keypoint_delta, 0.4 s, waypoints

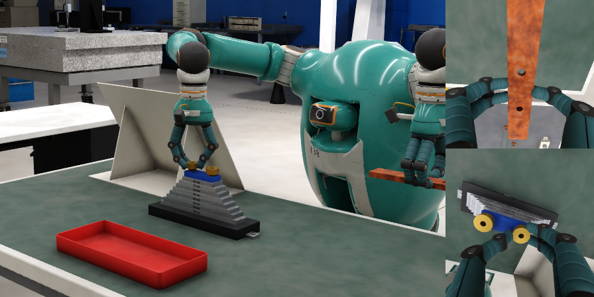R -63 362 1517, 0 100 1, -95 0 32, 17, tips 0 -17 144, 12 17 146, -12 17 146. L 359 316 1167, 0 100 0, 64 1 77, 30, tips 0 25 129, 12 -22 130, -12 -22 130. Base. Camera 499, 0 21 98, 100 -1 0

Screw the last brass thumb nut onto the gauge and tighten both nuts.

R499500500472500491529500510t500509497i500493498m500492498 L500498501491500488510501511t500477485i500519490m500519490 B500500500
